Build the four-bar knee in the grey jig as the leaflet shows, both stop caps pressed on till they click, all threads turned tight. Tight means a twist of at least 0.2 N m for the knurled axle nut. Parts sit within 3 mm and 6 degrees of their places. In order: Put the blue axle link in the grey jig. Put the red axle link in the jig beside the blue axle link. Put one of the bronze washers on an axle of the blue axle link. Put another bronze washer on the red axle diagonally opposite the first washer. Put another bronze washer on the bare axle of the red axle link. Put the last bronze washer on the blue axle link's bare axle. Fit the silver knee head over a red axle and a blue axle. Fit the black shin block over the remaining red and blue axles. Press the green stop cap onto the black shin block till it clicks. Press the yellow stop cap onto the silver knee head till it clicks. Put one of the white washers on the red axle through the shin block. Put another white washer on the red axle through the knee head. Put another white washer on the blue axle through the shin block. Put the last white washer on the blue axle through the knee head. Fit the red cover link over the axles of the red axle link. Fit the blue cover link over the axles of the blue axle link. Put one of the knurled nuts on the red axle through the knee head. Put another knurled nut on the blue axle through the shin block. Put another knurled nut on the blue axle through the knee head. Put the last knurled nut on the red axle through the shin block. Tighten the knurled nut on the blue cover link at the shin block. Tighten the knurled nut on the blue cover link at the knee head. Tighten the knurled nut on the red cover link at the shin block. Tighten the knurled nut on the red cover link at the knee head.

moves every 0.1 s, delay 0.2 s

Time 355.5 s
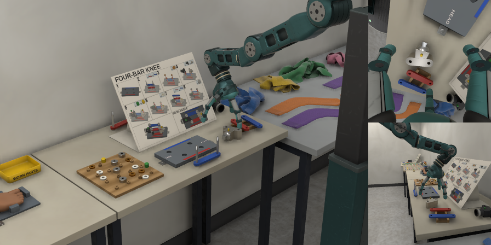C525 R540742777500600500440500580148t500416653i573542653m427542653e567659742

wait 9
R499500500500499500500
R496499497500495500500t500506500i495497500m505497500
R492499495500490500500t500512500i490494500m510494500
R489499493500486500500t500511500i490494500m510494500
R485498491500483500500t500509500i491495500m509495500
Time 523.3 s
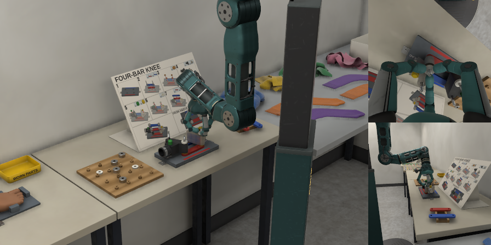C525 R516744748500600501430500429017t500483636i515508636m486508636e545697684

Ri498498498m502497498
Ri497497498m502497498
Ri497497498m502497498
Rt500502499i498498499m502498499
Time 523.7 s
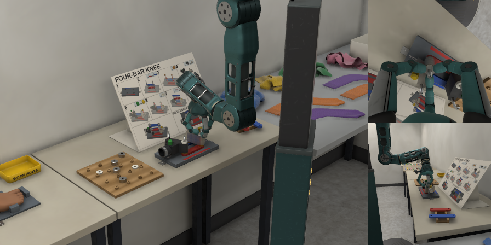C525 R516745748500600501430500429017t500483636i515509636m486508636e545697684

Rt500501500i499499500m501499500
R500500500500499500500t500499500i501500500m499500500
Rt500498500i501501500m499501500
R500500500500499500500t500497500i502501500m498501500
Rt500494500i505503500m494503500
R500498500500501500500t500494500i506503500m494503500
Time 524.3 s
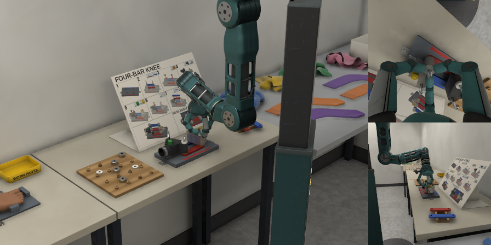C525 R516745748500600501430501428019t500482636i515509636m485509636e545697684

R500494500
R499489499
R496482497
R490477492500498500500
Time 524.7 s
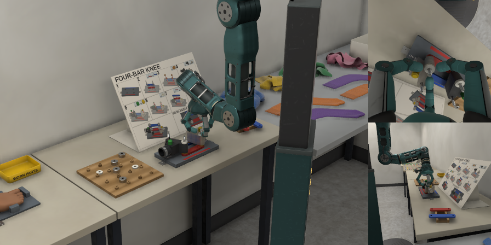C525 R516744748500600501430500429031t500476636i521512636m479512636e545697684

R477483482499492500500
R464492472499486500500
R457500466500483500500
R455504464500482500500
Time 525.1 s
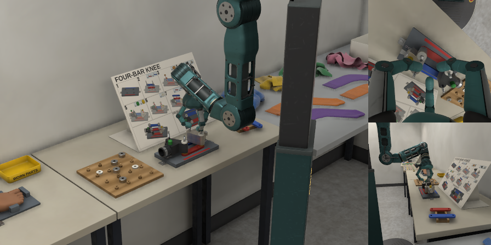C525 R510736742500600500436500423032t500475636i521512636m479512636e544697685

R454507463499483500500
R453507464499483501500
R452507466499485501500
R451507468499488501500
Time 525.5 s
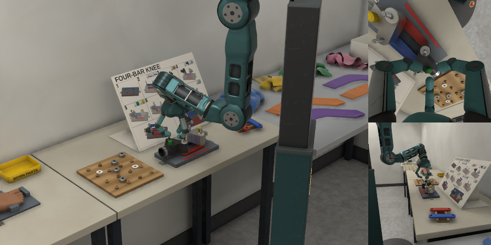C525 R490738727501600501457501410032t500475636i521512636m479512636e543697687

R448507472499490500500
R446507476499491500500
R445507480
R444506482499498501500
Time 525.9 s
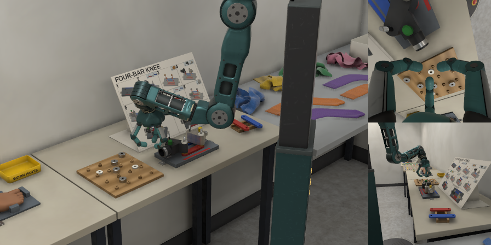C525 R469741715501600501473501404032t500475636i521512636m479512636e530696689

R444506484500498501500
R444506484500496501500
R447508484500495501500
R453512486500495501500
